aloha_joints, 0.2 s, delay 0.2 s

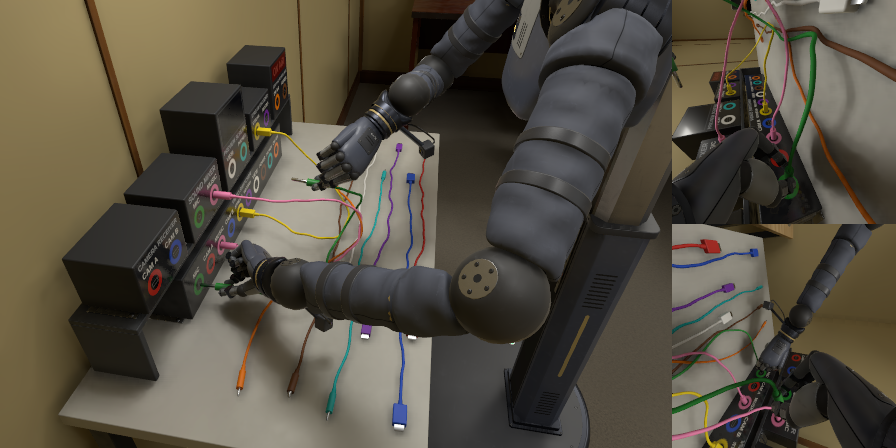R joints 33 16 -75 116 -3 -61 -19, 433 108 192, 78 0 -62, 0 100 0, 3, tips 15 33 125, 16 56 127, 6 45 64, -10 43 57, -22 41 52. L joints 24 51 -58 83 -48 9 31, 572 257 50, 81 5 -58, -6 100 0, 3, tips 14 -33 124, 16 -57 126, 7 -45 64, -10 -43 57, -22 -41 52. Torso joints 800. Base. Camera 265 830 673, 15 -77 -61, -98 -19 0
[0.422, 0.889, -1.004, 1.457, -0.838, 0.155, 0.533, 0.03, 0.014, -0.033, 0.124, 0.016, -0.057, 0.126, 0.007, -0.045, 0.064, -0.010, -0.043, 0.057, -0.022, -0.041, 0.052, 0.568, 0.275, -1.302, 2.032, -0.045, -1.058, -0.339, 0.03, 0.015, 0.033, 0.125, 0.016, 0.056, 0.127, 0.006, 0.045, 0.064, -0.010, 0.043, 0.057, -0.022, 0.041, 0.052, 0.800, 0.000, 0.000, 0.000]

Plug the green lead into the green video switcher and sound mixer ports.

[0.436, 0.878, -1.008, 1.436, -0.838, 0.165, 0.535, 0.01, 0.016, -0.042, 0.122, 0.018, -0.048, 0.123, 0.007, -0.045, 0.064, -0.010, -0.043, 0.057, -0.021, -0.041, 0.052, 0.568, 0.275, -1.302, 2.032, -0.045, -1.058, -0.339, 0.00, 0.016, 0.045, 0.122, 0.017, 0.046, 0.124, 0.006, 0.044, 0.064, -0.010, 0.043, 0.056, -0.021, 0.041, 0.052, 0.800, 0.000, 0.000, 0.000]
